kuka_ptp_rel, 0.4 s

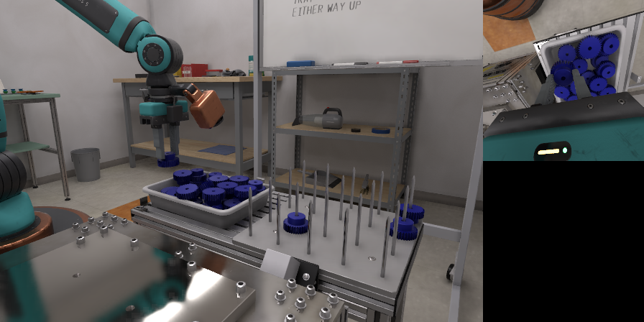R joints -8 0 127 0 54 28, 569 75 126, 0 0 -100, 34 94 0, 35. Camera 960 -615 300, -27 93 -25, 96 28 -1

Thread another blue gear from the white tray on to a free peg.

PTP_REL {A1 2.40, A2 4.06, A3 -6.93, A4 0.00, A5 2.89, A6 -2.40}
GRIP(26.4)
